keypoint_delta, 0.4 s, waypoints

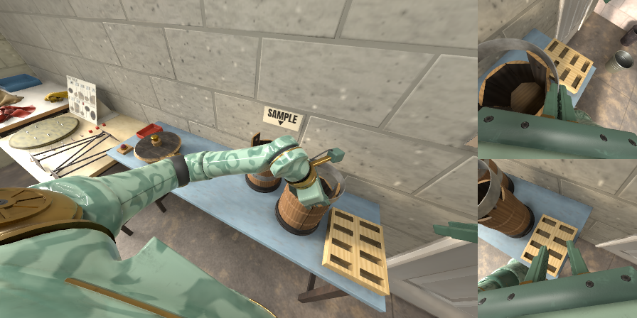R 473 364 137, -9 84 53, 99 0 17, 32. L 233 391 225, 66 75 -5, -9 1 -100, 3. Base. Head 28 46. Camera 637, 0 72 70, 100 0 0

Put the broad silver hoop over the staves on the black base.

R500500500 L499509499501501505500501496 B500500500 E499500
